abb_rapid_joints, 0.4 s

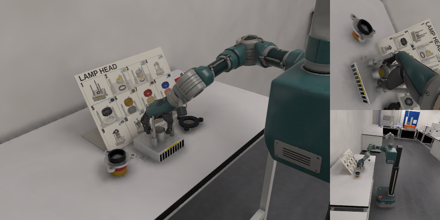R joints 87 26 -96 115 43 -72 60, 507 67 79, 16 -13 -98, 82 57 6, 53, tips 15 13 124, 24 80 125, 6 81 126, -10 43 56, -22 42 51. Torso joints 640. Base. Camera -123 687 643, 61 -63 -48, -74 -68 -4
MoveAbsJ [86.5,25.8,-95.8,115.1,43.1,-72.1,59.9], vmax, fine, tool0;
g_MoveTo 52.6;
Set_thumb [14.9,12.7,124.4];
Set_index [24.2,80.2,125.4];
Set_middle [5.9,80.5,125.5];
Set_ring [-9.7,42.5,55.8];
Set_little [-22.0,41.8,50.9];
Set_torso [640.1];
Set_base [0.0,0.0,0.0];

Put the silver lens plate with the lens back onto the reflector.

MoveAbsJ [92.1,26.1,-90.9,115.9,51.6,-75.6,56.9], vmax, fine, tool0;
g_MoveTo 61.1;
Set_thumb [14.9,8.1,124.4];
Set_index [24.1,84.5,125.4];
Set_middle [5.9,84.9,125.5];
Set_ring [-9.7,41.2,62.8];
Set_little [-21.6,39.7,56.8];
Set_base [0.1,0.0,0.0];
